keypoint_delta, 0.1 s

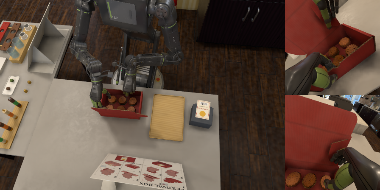R -247 1089 482, 32 94 -13, -37 0 -93, 54, tips 15 11 124, 22 78 125, 4 82 125, -12 83 121, -27 85 109. L -137 1185 592, -3 100 -2, 19 3 98, 0, tips 16 -40 123, 24 -52 124, 8 -51 123, -10 -43 55, -22 -42 51. Base. Camera 2011, -3 90 43, 100 4 0

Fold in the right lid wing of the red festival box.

R491501526502499504499499495t500500500i500504501m500502501r500499500 L500514501503501505503501505t504470484i496515493m496513494r500500500l500500500 B500500500
